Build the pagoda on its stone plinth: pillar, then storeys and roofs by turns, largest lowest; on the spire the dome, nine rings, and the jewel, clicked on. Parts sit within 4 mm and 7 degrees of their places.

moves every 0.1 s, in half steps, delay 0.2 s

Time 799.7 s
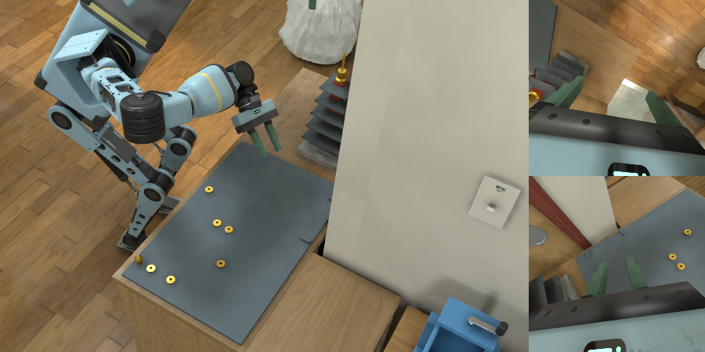C549 R512810526541569440417500444034e436756505 L550759642500600500529500596110e514739701

R428560411500516500500e420542467
R431562414499518501500
R443562430499516501500
R456558448500510500500e454544488
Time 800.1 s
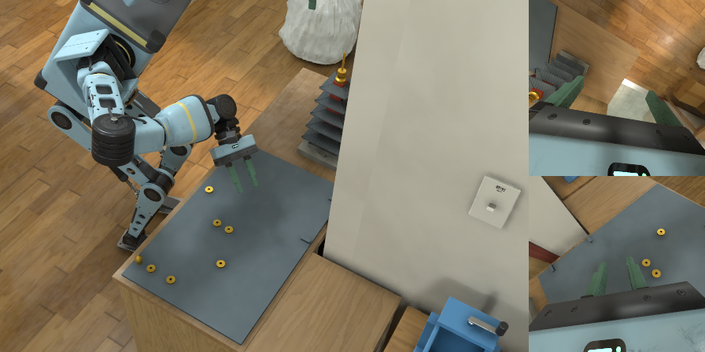C549 R497823507533569436411501455034e419765497 L550759642500600500529500596110e514738701

R473546470500506500500
R489532488
R500516497
R500510500
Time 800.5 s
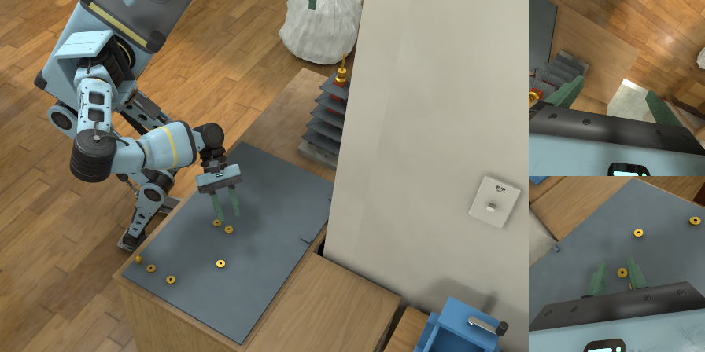C549 R489834498528569433408501461034e413772495 L550759642500600500529500596110e514739701

R500504500
hold
hold
R500516500
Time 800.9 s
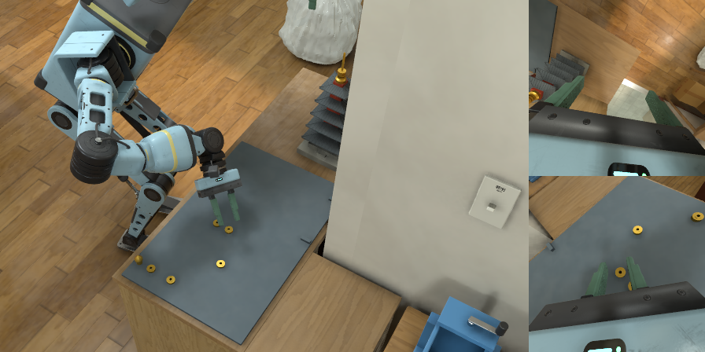C549 R489836498528569433408501461034e413772495 L550759642500600500529500596110e514739701

R499532499
R499540499
R500536500
R500526500
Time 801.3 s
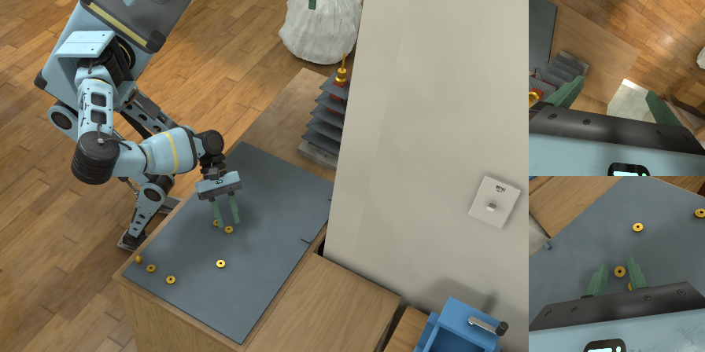C549 R489842497528569433408500461034e415774495 L550759642500600500529500596110e514739701

R500514500
hold
hold
R500504500501500501478
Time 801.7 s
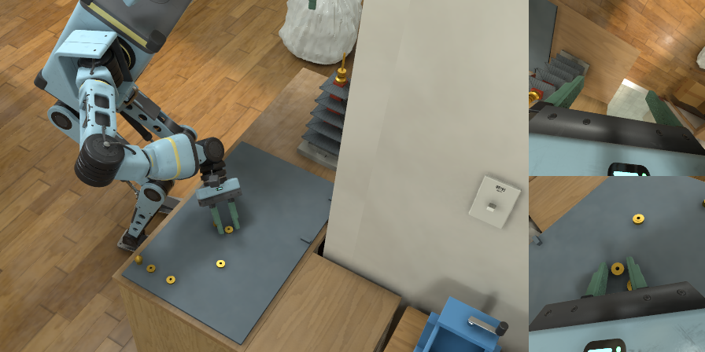C549 R489845497528569433408501462034e416775496 L550759643500600500529500596110e514739701

hold
hold
hold
hold
